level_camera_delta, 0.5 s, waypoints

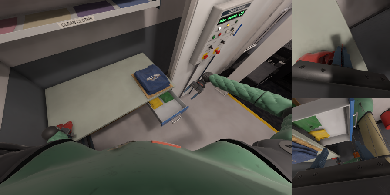R 386 752 494, -60 71 -37, 53 0 -85, 80. L -631 852 139, -13 99 3, -18 0 -98, 4. Base. Head 0 58. Camera 1665, 0 85 53, 100 0 0

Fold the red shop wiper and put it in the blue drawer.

R500500500 L501493501500501501499 B500500500 E500499
